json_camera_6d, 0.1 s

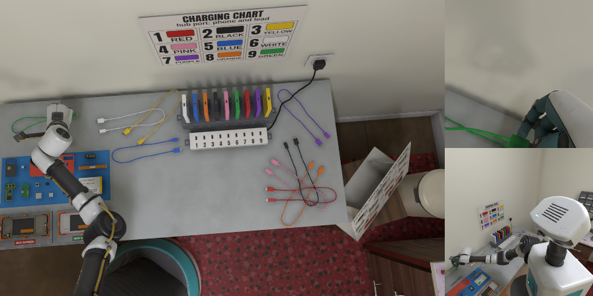R -592 -101 1211, -35 12 93, -7 -99 10, 4, tips 18 33 106, 18 60 108, 7 45 63, -10 43 56, -22 42 51. Base. Camera 2091, -1 -17 -99
{"arm": {"position": [-0.592, -0.101, 1.211], "rotation": [-0.935, 0.032, -0.352, -0.072, -0.992, 0.101], "gripper": 0.004, "thumb": [0.018, 0.033, 0.106], "index": [0.018, 0.060, 0.108], "middle": [0.007, 0.045, 0.063], "ring": [-0.010, 0.043, 0.056], "little": [-0.022, 0.042, 0.051]}, "base": [0.000, 0.000, 0.000]}

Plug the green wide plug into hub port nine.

{"arm": {"position": [-0.603, -0.109, 1.158], "rotation": [-0.919, 0.063, -0.390, -0.113, -0.988, 0.106], "gripper": 0.000, "thumb": [0.018, 0.037, 0.104], "index": [0.019, 0.055, 0.105], "middle": [0.007, 0.045, 0.063], "ring": [-0.010, 0.043, 0.056], "little": [-0.021, 0.042, 0.051]}, "base": [0.000, 0.000, 0.000]}
